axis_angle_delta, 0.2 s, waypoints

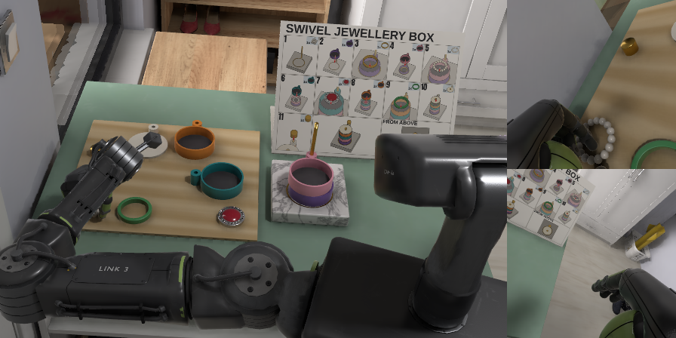R 381 -141 321, 0 0 -100, 100 0 0, 96, tips 15 -12 123, 21 106 124, 4 106 125, -13 107 122, -28 104 102. L 314 627 30, 1 -1 -100, -34 -94 0, 11, tips 15 -28 123, 16 -64 124, 6 -44 73, -10 -40 65, -22 -39 59. Base. Camera -504 105 951, 74 19 -65, 30 -95 7

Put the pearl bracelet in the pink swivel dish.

right position: 0.0 0.0 0.0; rotation: 0.90 -0.33 0.27 0.1
left position: 0.0 -0.1 -0.7; rotation: 0.35 -0.94 -0.01 0.1; gripper: 0.9; thumb: 0.0 -0.4 0.0; index: 0.0 0.3 0.0; middle: 0.0 0.0 -0.1; ring: 0.0 -0.1 0.0; little: 0.1 0.0 0.0
base: -0.1 0.0 0.0
